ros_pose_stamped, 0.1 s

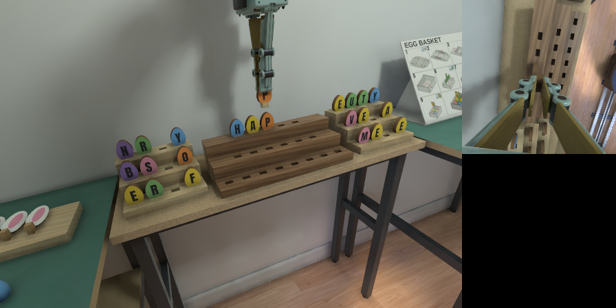R 944 -38 1031, 0 1 -100, -100 -1 0, 10. Base. Camera 370 234 1144, 86 -24 -44, -32 -94 -11
pose: {position: {x: 0.9441, y: -0.0381, z: 1.0309}, orientation: {x: -0.711, y: 0.703, z: 0.004, w: 0.002}}
gripper: {position: 0.0105}
base: {forward: 0.0000, left: 0.0000, turn_left: 0.000}

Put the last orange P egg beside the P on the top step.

pose: {position: {x: 0.9535, y: -0.0811, z: 1.0165}, orientation: {x: -0.709, y: 0.705, z: -0.001, w: 0.000}}
gripper: {position: 0.0000}
base: {forward: 0.0000, left: 0.0001, turn_left: 0.000}
